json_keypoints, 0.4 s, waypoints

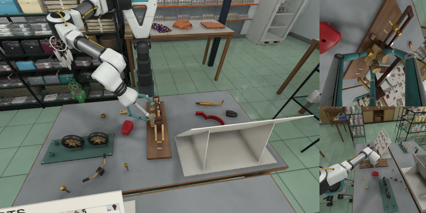R 675 -7 878, 3 54 -84, 2 84 54, 66, tips 0 -27 200, 37 24 200, -40 23 200. Base. Camera 1153 -29 1411, -71 10 -69, 14 99 0
{"arm": {"points": [672.2, -72.1, 978.9, 674.6, -42.9, 854.8, 676.2, 29.0, 901.4], "thumb": [0.0, -26.8, 199.8], "index": [37.4, 24.2, 200.1], "middle": [-40.4, 22.7, 200.3]}, "base": [0.0, 0.0, 0.000]}

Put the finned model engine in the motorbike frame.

{"arm": {"points": [671.0, -96.4, 958.1, 673.9, -32.7, 847.8, 675.2, 22.6, 912.7], "thumb": [0.0, -27.0, 199.6], "index": [34.6, 24.5, 200.1], "middle": [-40.4, 23.0, 200.3]}, "base": [-0.6, -0.9, 0.000]}
